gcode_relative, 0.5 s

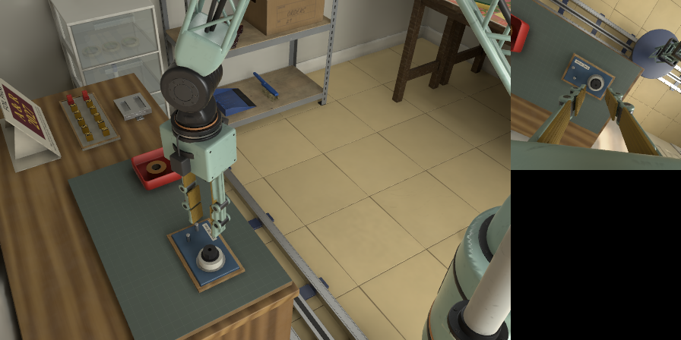R 457 459 176, 0 0 -100, -93 -37 0, 52. Camera -187 709 921, 65 -37 -67, -50 -87 0

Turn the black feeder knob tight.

M2
